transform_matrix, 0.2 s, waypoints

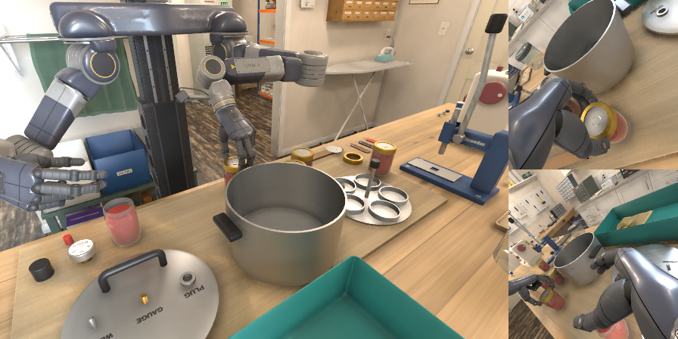R 455 -297 204, -24 91 -34, 97 26 1, 80, tips 15 -1 124, 24 94 126, 6 94 125, -10 40 66, -21 39 59. L 413 29 107, 1 0 -100, -99 -12 -1, 58, tips 16 -11 124, 24 -83 125, 6 -84 125, -10 -40 64, -21 -39 58. Base. Camera 966 -279 450, -72 48 -50, 55 83 0
right matrix: -0.095 0.965 -0.243 0.455 0.327 0.261 0.909 -0.297 0.940 0.007 -0.340 0.204; gripper: 0.080; thumb: 0.015 -0.001 0.124; index: 0.024 0.094 0.126; middle: 0.006 0.094 0.125; ring: -0.010 0.040 0.066; little: -0.021 0.039 0.059
left matrix: 0.118 -0.993 0.007 0.413 -0.993 -0.118 -0.003 0.029 0.004 -0.007 -1.000 0.107; gripper: 0.058; thumb: 0.016 -0.011 0.124; index: 0.024 -0.083 0.125; middle: 0.006 -0.084 0.125; ring: -0.010 -0.040 0.064; little: -0.021 -0.039 0.058
base: 0.000 0.000 0.000

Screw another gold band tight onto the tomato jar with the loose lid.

right matrix: -0.094 0.965 -0.243 0.455 0.327 0.260 0.909 -0.298 0.940 0.006 -0.340 0.204
left matrix: 0.083 -0.997 0.003 0.413 -0.997 -0.083 0.006 0.028 -0.006 -0.003 -1.000 0.107; gripper: 0.042; thumb: 0.017 -0.041 0.118; index: 0.023 -0.066 0.123; middle: 0.006 -0.069 0.122; ring: -0.010 -0.040 0.061; little: -0.020 -0.040 0.056
